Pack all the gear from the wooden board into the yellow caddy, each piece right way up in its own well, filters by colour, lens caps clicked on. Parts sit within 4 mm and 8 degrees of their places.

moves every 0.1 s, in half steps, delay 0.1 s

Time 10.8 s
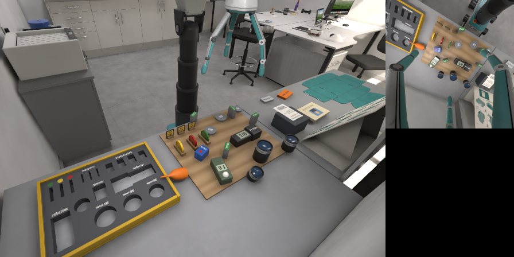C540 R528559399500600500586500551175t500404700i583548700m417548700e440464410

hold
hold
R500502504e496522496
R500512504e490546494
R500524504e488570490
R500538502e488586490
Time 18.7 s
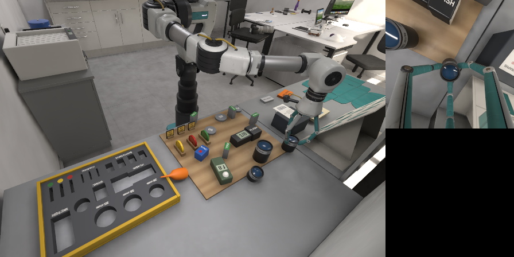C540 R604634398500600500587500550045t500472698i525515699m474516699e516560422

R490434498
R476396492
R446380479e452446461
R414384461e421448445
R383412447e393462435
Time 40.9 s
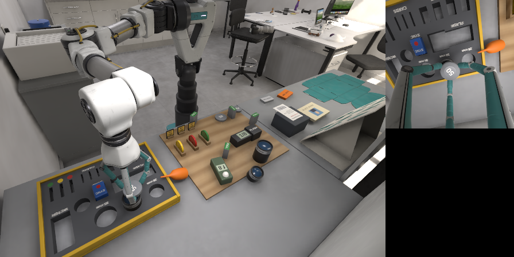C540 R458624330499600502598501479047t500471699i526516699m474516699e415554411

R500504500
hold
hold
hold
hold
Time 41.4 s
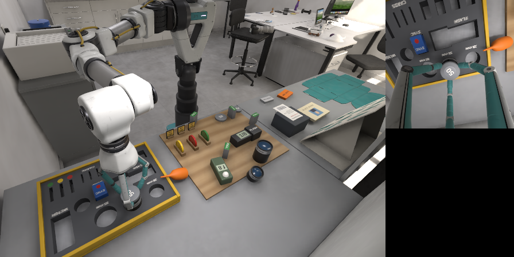C540 R457627329499600501598501479047t500471699i526516699m474516699e416555411

hold
R502496506
hold
hold
Ri474484491m525487492
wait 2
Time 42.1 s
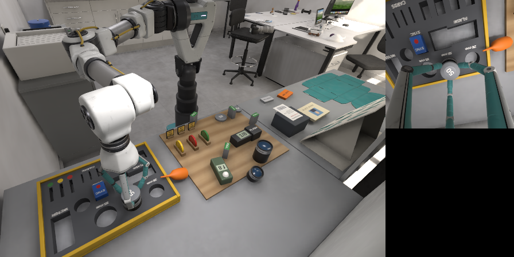C540 R458627329499600500598501479047t500471699i526515699m474516699e415555411

R500498504500500498500
R498500504502500498500
R496504504502500496500
R496508504
R498510504
R500510504
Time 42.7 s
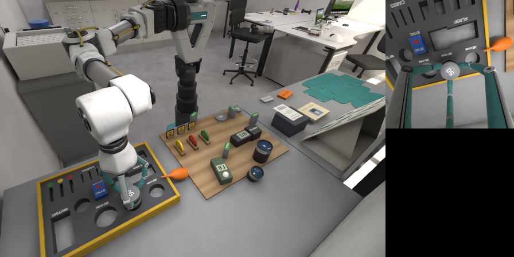C540 R457628329500600501598500479047t500471699i526515699m474516699e415556411

R500510504
R500510504
R500510504
R500514502
R500518502502500500500
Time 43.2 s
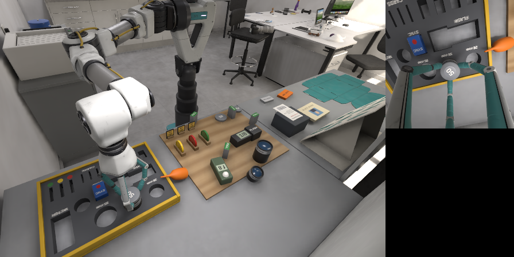C540 R457629329501600501598499479047t500471698i526515699m474516699e415556411

R500522504t500516496i474486491
R500522504
R500498502500500500500
R500498502t500518495i475486492m523486493
hold
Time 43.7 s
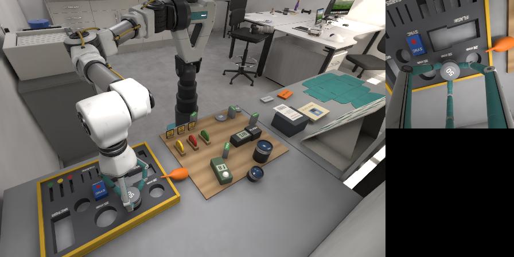C540 R457630329501600501598499479047t500471698i526515699m474516698e416557411

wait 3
R500500504t500513497i482490495m517490495
Rt500504499i495497499m505497499
R500498504t500499500i501500500m499500500
R500496504t500499500i501500500m499501500
R500480504t500498500i501501500m499501500
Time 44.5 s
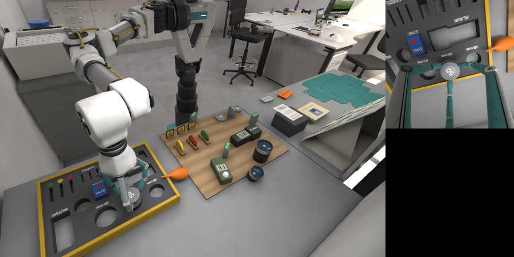C540 R457630329501600501598499479050t500469698i528516699m473516699e415557411

R504462506t500499500i500500499
R520446514t500496500i503502500m497501500
R544442526500498500500t500493500i507504500m494503500
R580452543t500493501m494503501
R615464557500496502500t500495501i504502501
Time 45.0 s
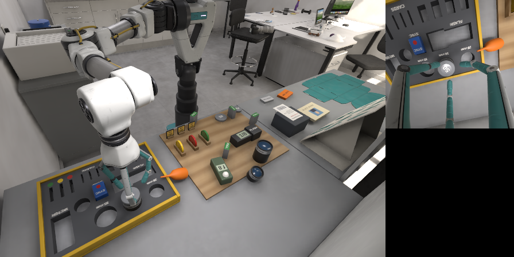C540 R461622331501600501598499479062t500463698i533519699m468519699e415555411

R637478568e538498484
R645484574500496502500m499501500e548500479
R647490576e554504479
R647492576500496500500e560506479
R649494574e570506477
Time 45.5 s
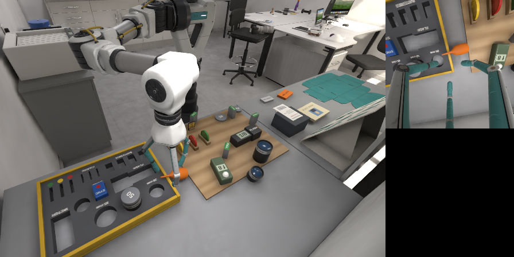C540 R491618345500600501598500482069t500460699i535520700m465521700e424555407

R649492574500496498500e576506477
R649492576e582506479
R649492576500496500500e590506481
R649494576500496500500e600504483
R647494574500496500500
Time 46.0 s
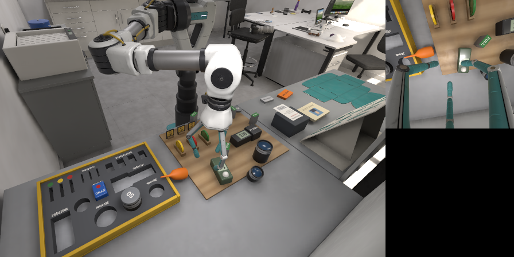C540 R519618358500600501599500484069t500460699i535520700m465521700e437555404

R647494574500496500500
R647494574
R647494576498496500500
R647496576e622498509
R643504574498496500500e620500517
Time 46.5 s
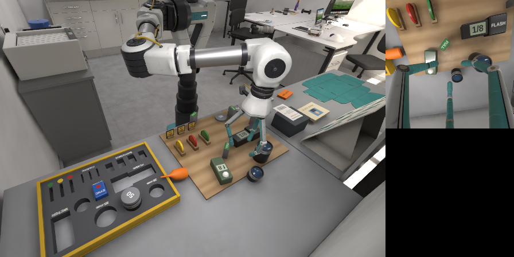C540 R549617373499600501599501486069t500460699i535520700m465521700e461556402

R631514567e612502521
R595528549
R556536531500498498500
R524530516
hold
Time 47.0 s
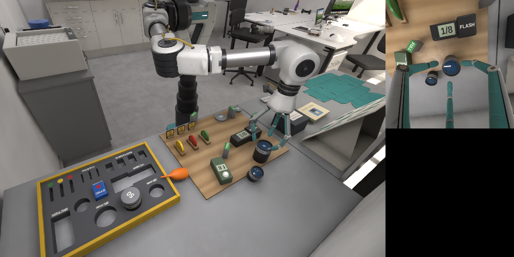C540 R570622383499600500599501488069t500460699i535520700m465521700e481557405

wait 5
R500498502
hold
hold
R500512500
R500526498t500502500i497499500m502498500
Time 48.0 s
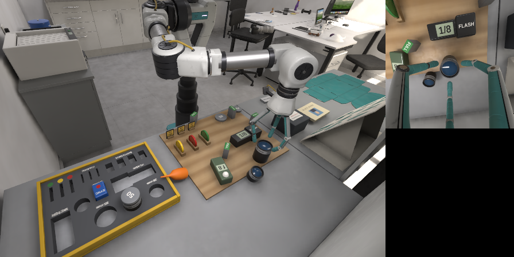C540 R571623383500600500599500488069t500460699i535520700m465521700e482558405

R500536498t500505500i495497500m504497500
R502536498m504497500
R500526502t500505500i495497500m505498500
Rt500504500i495497500m505498500
Rt500500501i499500500m505497500
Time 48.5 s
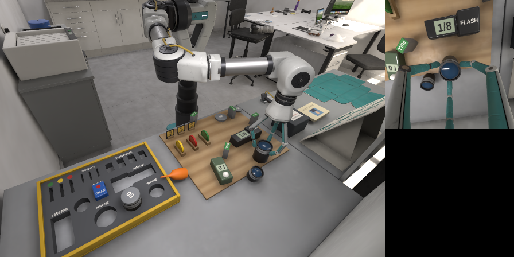C540 R571630382500600501599500489058t500465699i531518700m469518700e482561406

R500500502t500506499i491494498m509495498
Rt500523494i471483490m528484491
Rt500537487i453473479m545474480
Rt500541485i448470475m550471476
hold
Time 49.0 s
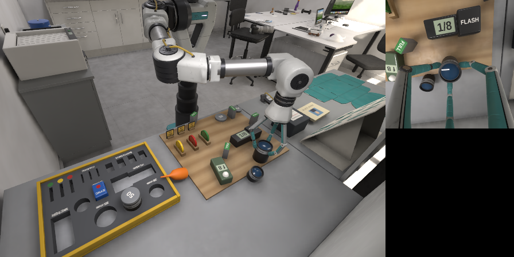C540 R570630382500600500599500489052t500469698i528517699m472516699e481562406

Rt500538486i449469475
hold
R500488502m550471476
R500470502
R488442496
R466410484
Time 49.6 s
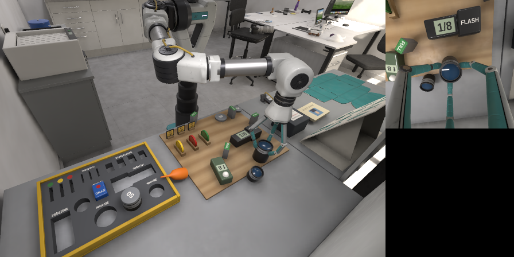C540 R570630382500600501599500488051t500470698i528518699m472517699e481562405

R434400469500498500500e446452483
R399410451500496500500e416458481
R373434439500494500500e396468481
R359456432e384484487
R353472430500494502500e386490493
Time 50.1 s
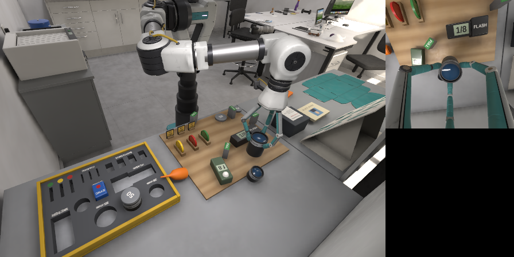C540 R556613375500600500600500490051t500470698i528518699m472517699e469554402

R353480430500494502500e388494499
R351482430500494502500e390494505
R353484430500494502500e398494509
R351484428e404494513
R351484428500494502500t500537487i449468474m551472475e412492515
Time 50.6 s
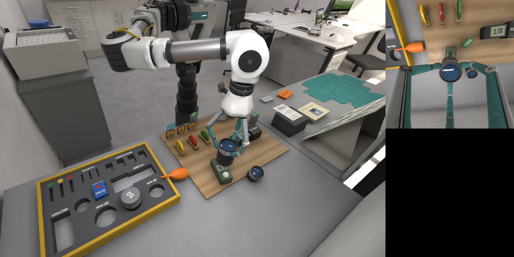C540 R526610360500600500600500494051t500470698i528518699m472517699e445552402

R351484428e416494519
R351484428500494500500i450468475e424490519
R353484430500494500500
R351484430500494502500
R351484430500494502500
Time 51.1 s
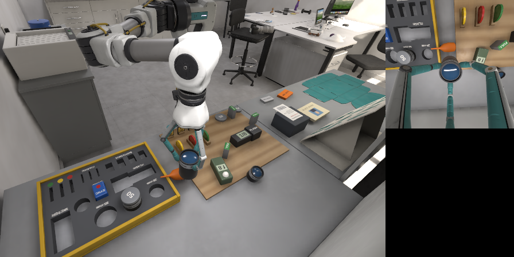C540 R495608345500600501600500498051t500470698i529517699m473517699e428550406

R351484428
R351484428498494500500
R351486430498494500500e484486504
R353490430498494502500
R355494432i449470475
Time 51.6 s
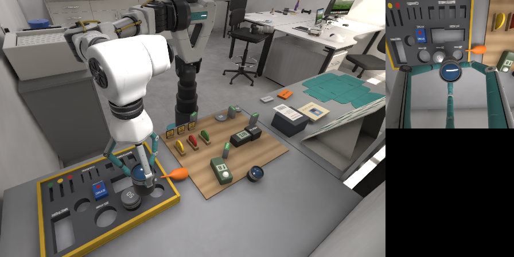C540 R465606329500600501600500502051t500470698i529517699m473518699e420549409

R377508443498496502500
R410528461
R448546481
R476556492
R492558500
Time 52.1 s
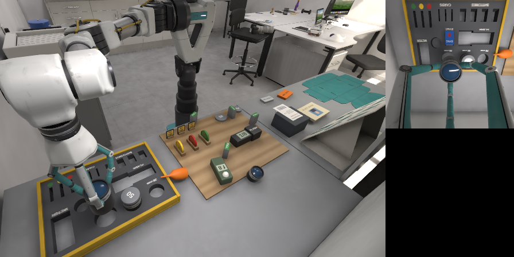C540 R442610318500600501600500505051t500470698i529518699m473518699e422548408

R498556504
R502542506
R502524506
hold
hold
